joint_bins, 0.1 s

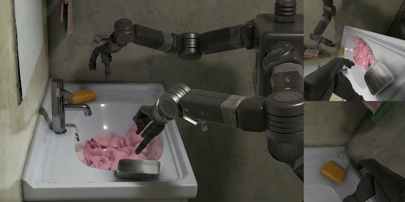R joints 69 26 -53 78 19 -98 75, 643 -244 120, 9 -4 -100, 72 -69 9, 88, tips 15 -4 125, 24 99 126, 6 98 126, -10 40 66, -22 39 60. L joints 60 88 -69 125 99 -35 -71, 410 290 102, 55 4 -83, -7 100 0, 96, tips 15 12 123, 24 -105 124, 6 -106 125, -10 -40 66, -21 -39 59. Torso joints 268. Camera 248 1580 735, 10 -93 -36, -99 -12 4

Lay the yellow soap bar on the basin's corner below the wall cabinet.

done
